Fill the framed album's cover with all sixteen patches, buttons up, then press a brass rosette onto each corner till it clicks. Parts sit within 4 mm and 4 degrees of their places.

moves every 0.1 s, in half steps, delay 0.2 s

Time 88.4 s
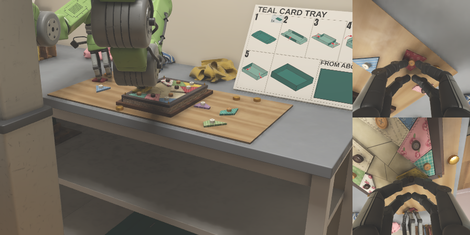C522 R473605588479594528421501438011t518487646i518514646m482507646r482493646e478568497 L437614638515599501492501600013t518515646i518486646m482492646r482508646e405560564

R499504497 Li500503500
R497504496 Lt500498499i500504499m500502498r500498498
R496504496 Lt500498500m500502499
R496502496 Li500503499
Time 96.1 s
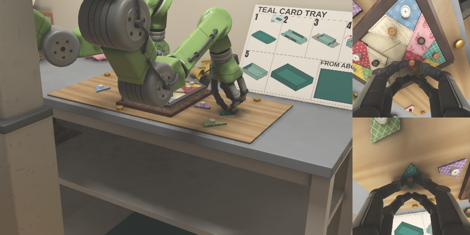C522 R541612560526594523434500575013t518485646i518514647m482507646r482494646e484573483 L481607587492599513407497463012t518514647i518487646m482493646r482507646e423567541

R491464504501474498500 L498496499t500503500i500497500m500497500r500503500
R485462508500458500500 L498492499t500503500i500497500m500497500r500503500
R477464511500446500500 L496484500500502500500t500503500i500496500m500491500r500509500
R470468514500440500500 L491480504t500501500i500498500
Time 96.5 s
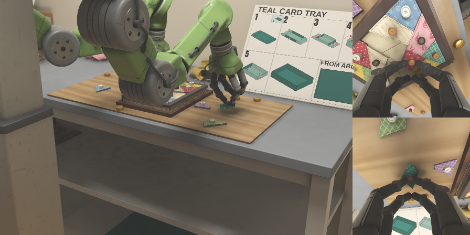C522 R539605561521594527421500561011t518485646i518513647m482507646r482494646e485572483 L482606587492599512407497463017t518517647i518484646m482490646r482510646e423566541

R464478518500436500500 L477482511504506500500
R459488520500436500500 L460488522506510501500m500496501
R456496520500436500500 L438494534508512502500r500502501
R456496520500436500500 L419496544510514503500
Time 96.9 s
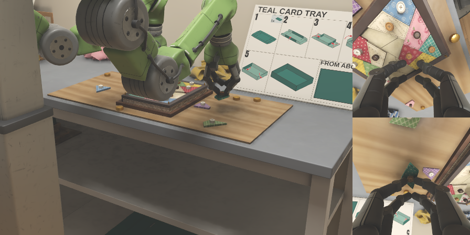C522 R531601566505594534401500513011t518485646i518513647m482507646r482494646e486570485 L476603591492598516405498469020t518518647i518482646m482482646r482517646e420566541

R454498520500436500500 L406498553510514503500
R454500520500436500500 L400498557511514501500
R457498519500436500500 L400498557511514501500
R458498517500436500500 L406498553510514503500
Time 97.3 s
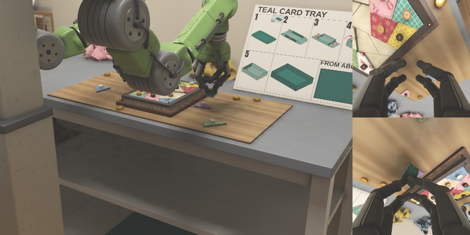C522 R522601570491594533404500472011t518485646i518513647m482507646r482494646e488568489 L458603602494597523403499478021t518518647i518482646m482482647r482519647e410569539

R457500514500436500500 L419500544510514503500
R459498515500436500500 L435502536510512503500
R459498515500436500500 L453504526509510500500
R459498515502436501500 L468506515509510500500
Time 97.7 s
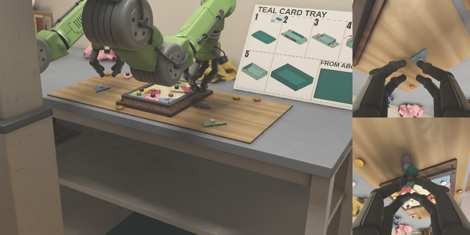C522 R512601574475594523432500427011t518485646i518513647m482507646r482494646e490564495 L440603614496595531401500489021t518518647i518482646m482482647r482519647e402572536

R460498513502436501500 L481508506
R462498512500436500500 L492506503502502501500
R465498512500436500500
R469498509500436500500 L501502498
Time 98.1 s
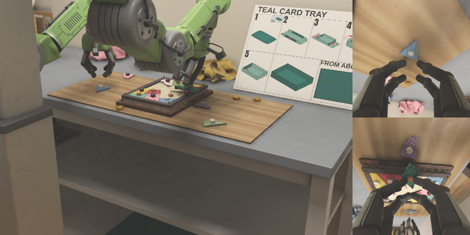C522 R503601578467594509474500403011t518485646i518513647m482507646r482494646e492559503 L437604616498594533400500493021t518518647i518482646m482482647r482519647e400573534

R475500505503436499500
R480502504503438499500
R487504500500446500500
R492506498500458500500
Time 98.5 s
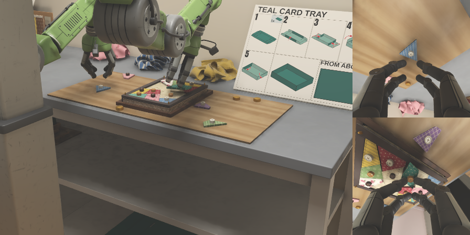C522 R499601579466594495515500401011t518485646i518513647m482507646r482494646e492552511 L437605616498594533400500493021t518518647i518482646m482482647r482519647e400573534

R495508497500474500500
R499508497500488500500
hold
R499500497
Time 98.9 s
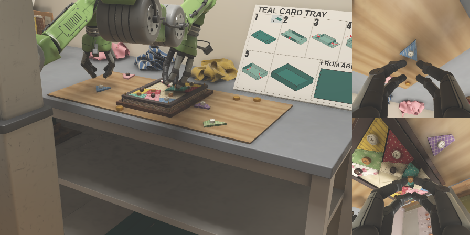C522 R497603579468594487537500407011t518485646i518513647m482507646r482494646e491548514 L437605616498594533400500493021t518518647i518482646m482482647r482519647e400573534

R499500497
hold
hold
hold
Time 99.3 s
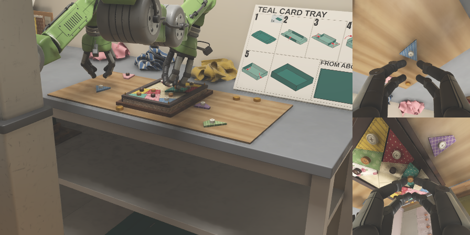C522 R497603579468594487536500407011t518485646i518513647m482507646r482494646e491549514 L437605616498594533400500493021t518518647i518482646m482482647r482519647e400573534

hold
hold
R502498496
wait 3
R497502496501508498500 L501504498
R496504494499516497500 L502510496
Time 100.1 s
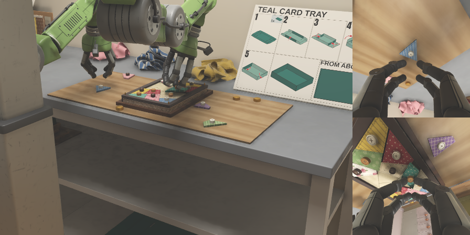C522 R498603579468594487536500407011t518485646i518513647m482507646r482494646e492549514 L437605616498594533400500493021t518518647i518482646m482482647r482519647e400573534

R496506494498516499500 L500518496
R498504495500510500500 L499526497
R499502497 L501528498
R498500499500502500500 L501526498t500497500i500502500m500503500r500496500
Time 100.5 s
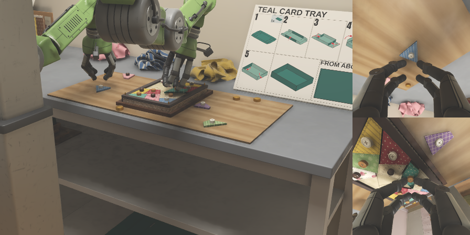C522 R497604578468594490528499404011t518485646i518513647m482507646r482494646e491551512 L437608616498594533400500493021t518518647i518482646m482482647r482519647e399574533

L499516497t500494500i500505500m500506500r500494500
L499508497
Lt500494500i500505500m500506500r500494500
Lt500499499i500505500m500506499r500494499
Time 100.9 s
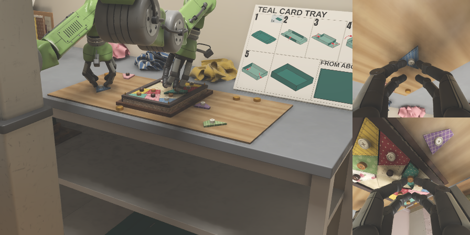C522 R497605578468594490526499403011t518485646i518513647m482507646r482494646e491551512 L437613616498594533400500493014t518514647i518485646m482485647r482515647e399575532

Li500501500m500506500r500494500
Lm500505500r500494500
Lm500505500r500495500
Lt500497499i500504499m500502498r500497498
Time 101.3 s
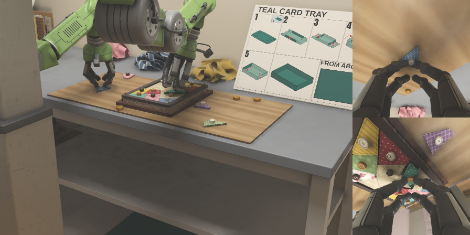C522 R497605578468594490526499404011t518485646i518513647m482507646r482494646e491551512 L437613616498594534400500493012t518515647i518486647m482492647r482508647e399575532

R499500497 Lm500502498
R499502497 Lt500496499i500505499m500502498
R501504498
R503506499
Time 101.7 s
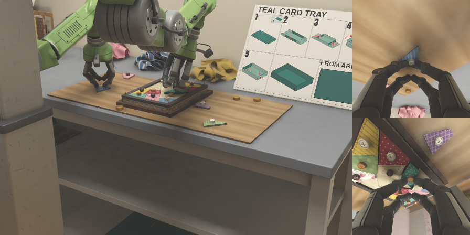C522 R497605578468594490526499404011t518485646i518513647m482507646r482494646e491552512 L437613616498594534400500493012t518515647i518487647m482493646r482506646e399575532

R503506499
R504504497
R504502497
hold
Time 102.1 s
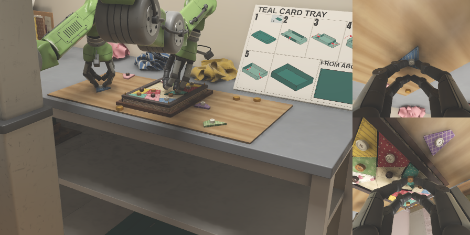C522 R498606578468594490526499404011t518485646i518512646m482507646r482494646e491552512 L437613616498594534400500493012t518514647i518487647m482493646r482507646e399575532

hold
R499500497
hold
hold
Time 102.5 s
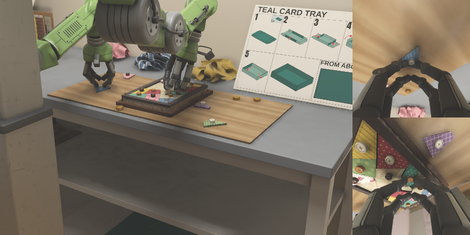C522 R498606578468594490526499404011t518485646i518512646m482507646r482494646e491552512 L437613616498594534400500493012t518514647i518487647m482493646r482507646e399575532

Ri500499500m500499500r500501500 L498498499
Rt500501500i500499500m500499500r500501500 L498494499
Rt500499500i500501500m500501500r500499500 L501482498
Rt500498500i500502500m500502500r500498500 L504470497500502500500
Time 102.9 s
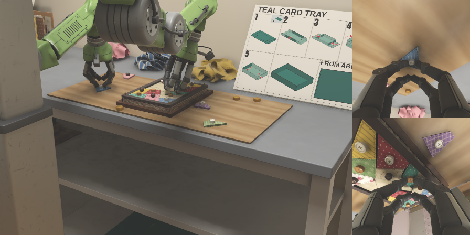C522 R498606578468594490526499404011t518485646i518513647m482508646r482493646e491552512 L437612616498594533400500493010t518514647i518488647m482493646r482507646e399575532

R499498497t500497500i500503500m500503500r500497500 L511464496502508501500
R501494498t500497500i500504500m500503500r500497500 L521462495502516501500
R501484498500498500500t500497500i500505500m500506500r500494500 L535464493500520500500t500500501i500500501m500501501r500499501
R504476496t500499500i500503500m500507500r500491500 L547468492500522500500t500497501i500503501m500503501r500497501
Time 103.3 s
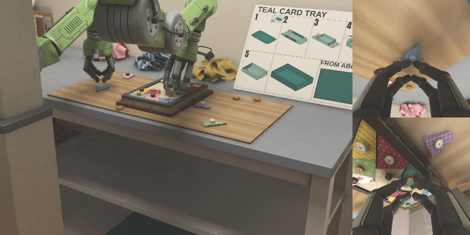C522 R498606578468594490526499404017t518482646i518515647m482510646r482491646e491552512 L440605615499594534400500499004t518511646i518491646m482493646r482507646e400574534

R517472488500494500500i500502500m500507500 L556478490500522500500
R532472480500490500500 L564488489500522500500t500495500i500505500
R553472471500488500500m500502501 L568496490500524500500t500499499i500502499m500504498r500496498
R551480470500490500500e519462494 L555498489501518498500t500497499i500504498m500506497r500494497e513500509
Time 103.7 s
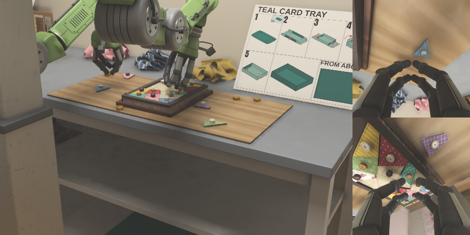C522 R500601576468594489530499404021t518481646i518518647m482517646r482483646e492548511 L450601614504594534401500513000t518508647i518493647m482493648r482507648e404572537

R527490482 L526498493501508498500i500504498
Lm500506498
hold
hold
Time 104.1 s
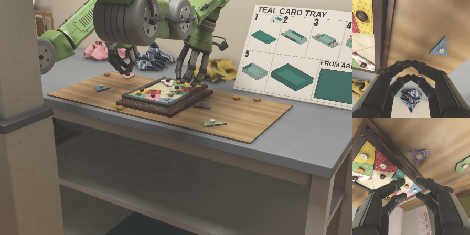C522 R509598572469594488535499406021t518481646i518518647m482518647r482482646e495543510 L459601612508594534403500523000t518507647i518494646m482494647r482506647e406572538

hold
L501498498m500505498r500495498
hold
hold
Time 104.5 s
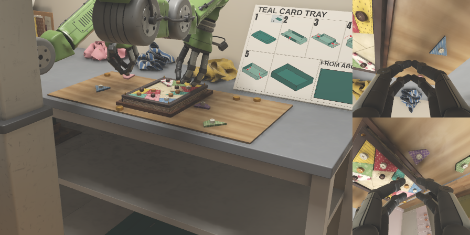C522 R508598572469594487535499406021t518481646i518518647m482518647r482482646e495543510 L459601612508594533403500523000t518507647i518494646m482494647r482506647e406572538

R510500494500492500500 L479500501
R521504490502482501500 L457504505500498500500t500500499i500501499m500502498r500498498
R530514488502476501500 L422508512500496500500t500505500i500495500m500495499r500505499
R533522488500472500500 L398512516500494500500t500510500i500489500m500488499r500512499
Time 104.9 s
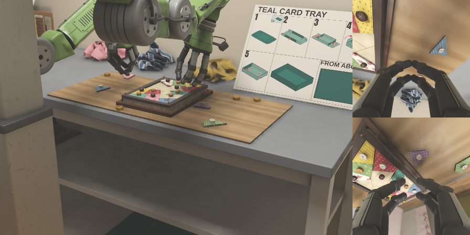C522 R510599571469594486539499408021t518481646i518518647m482518647r482482646e496542510 L456601612508594533403500523000t518507647i518494646m482494647r482506647e404572537

R529522488500476500500 L417514510499494502500t500510500i500488500m500488500r500512500
R520518492500484500500 L453512503
R510510494500490500500 L481506502502498501500
R504504497
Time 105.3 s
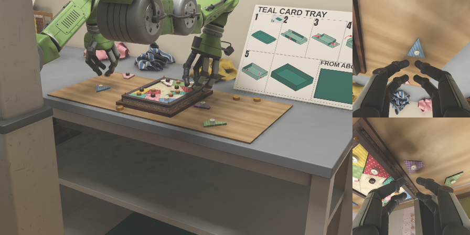C522 R517603568471594481555500417021t518481646i518518647m482518647r482482646e498541512 L438604616506594533402500519019t518518646i518483646m482482647r482518647e399574533

hold
hold
Lr500499500
Lm500501500
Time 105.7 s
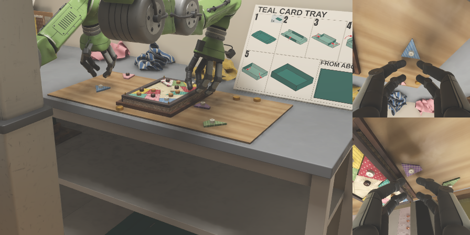C522 R517604568472594480557500418021t518481646i518518647m482518647r482482646e499541513 L438604616506594534402500519021t518518646i518481646m482481647r482519647e398574533

L501500498
L501504498
L499508497
L498514499
L498520499
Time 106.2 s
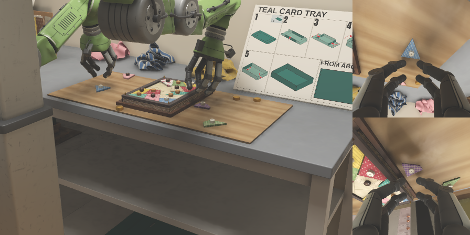C522 R517604568472594480557500418021t518481646i518518647m482518647r482482646e499541513 L438605616506594534402500519021t518518646i518481646m482482647r482518647e398574532

L498522499
L499524497
L498522499500500500500
L499518497
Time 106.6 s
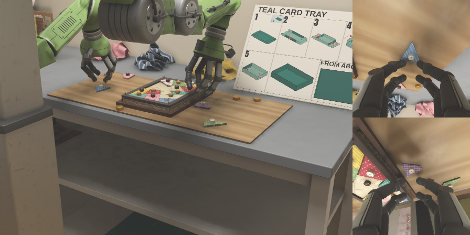C522 R517604568472594480557500418021t518481646i518518647m482518647r482482646e498541513 L438610616506594534402500519021t518518646i518481646m482482647r482518647e397575531

L499510497
L500504500500500500500t500498500i500502500m500503500r500497500
Lt500496500i500503501m500505500r500495500
L498502499t500496500i500503501m500505500r500495500
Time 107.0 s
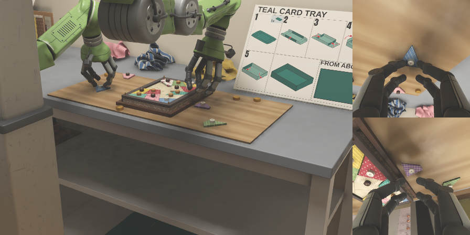C522 R517604568472594480557500418021t518481646i518518647m482518647r482482646e498541513 L438613616506594533402500519021t518518646i518482646m482482647r482518647e397575531

Lt500496501i500504501m500505500r500495500
Lt500496500i500505500m500505500r500495500
Lt500495500i500505500m500505500r500495500
Lt500500499i500505500m500505500r500495500
